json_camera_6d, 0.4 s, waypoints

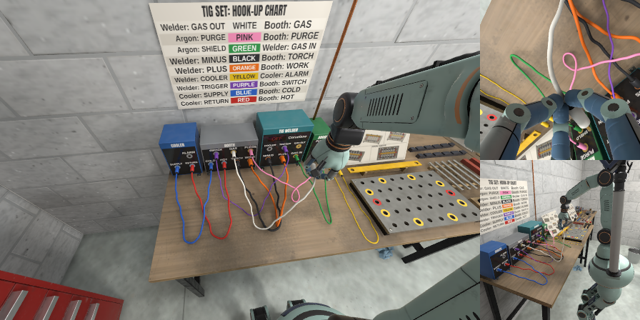R 253 45 565, 3 58 81, -29 -77 56, 2, tips 0 -5 148, 13 7 147, -5 4 149. Base. Head -8 46. Camera 685, 0 -69 -72
{"arm": {"position": [0.253, 0.045, 0.565], "rotation": [-0.956, 0.255, -0.147, -0.292, -0.772, 0.565], "gripper": 0.002, "thumb": [0.000, -0.005, 0.148], "index": [0.013, 0.007, 0.147], "middle": [-0.005, 0.004, 0.149]}, "base": [0.000, 0.000, 0.000], "head": [-0.138, 0.803]}

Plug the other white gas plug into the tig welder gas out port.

{"arm": {"position": [0.298, 0.014, 0.652], "rotation": [-0.853, 0.421, -0.309, -0.522, -0.693, 0.498], "gripper": 0.000, "thumb": [0.000, 0.003, 0.143], "index": [0.005, 0.003, 0.143], "middle": [0.007, -0.004, 0.142]}, "base": [0.000, 0.000, -0.001], "head": [-0.129, 0.803]}
